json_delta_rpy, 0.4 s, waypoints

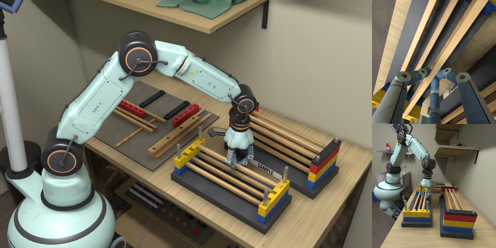R 383 -335 105, -7 0 -100, 100 3 -7, 11, tips 0 -16 147, 9 8 145, -9 8 145. Base. Camera -426 -884 1033, 57 55 -61, 67 -74 -4

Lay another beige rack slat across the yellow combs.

{"arm": {"position": {"x": -0.8, "y": -0.7, "z": 1.2}, "grip": 0.16, "thumb": {"thumb_x": 0.0, "thumb_y": -4.6, "thumb_z": -0.2}, "index": {"index_x": 8.3, "index_y": 2.1, "index_z": 2.3}, "middle": {"middle_x": -8.4, "middle_y": 2.1, "middle_z": 2.3}}, "base": {"forward": 0.4, "left": 0.1, "turn_left": 0.0}}
